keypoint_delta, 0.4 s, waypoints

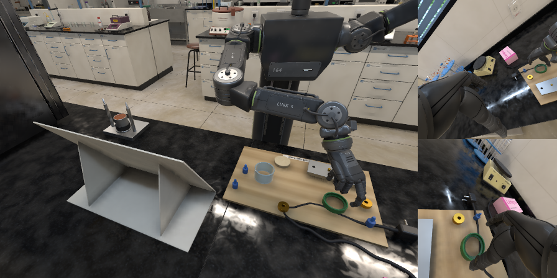R 328 453 362, 0 100 0, 30 0 -95, 74, tips 13 -4 105, 20 82 105, 6 82 105, -9 34 55, -18 33 50. L 581 186 491, 0 100 0, 10 0 99, 81, tips 13 10 103, 18 -89 104, 3 -90 105, -11 -90 102, -24 -88 86. Base. Camera 1424, -3 60 80, 100 5 0

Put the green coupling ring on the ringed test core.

R495546500501500493499498502i500500500m500500500r500500500l500500500 L499500500501500500501500500 B500500500
